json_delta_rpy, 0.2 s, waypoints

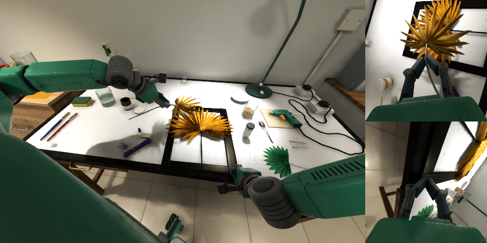R 405 -12 771, 57 31 -76, 67 37 65, 0. L 474 333 912, 55 -32 -77, -64 -75 -14, 6. Base. Camera 112 45 1259, 61 36 -70, 50 -86 0

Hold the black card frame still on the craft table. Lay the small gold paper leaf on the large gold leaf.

{"right": {"position": {"x": -0.2, "y": 0.2, "z": -2.3}}, "left": {"position": {"x": 50.3, "y": -87.2, "z": -58.3}, "rotation": {"roll": 0.0, "pitch": 0.0, "yaw": 2.1}, "grip": 0.06}, "base": {"forward": -0.5, "left": 0.3, "turn_left": 0.1}}
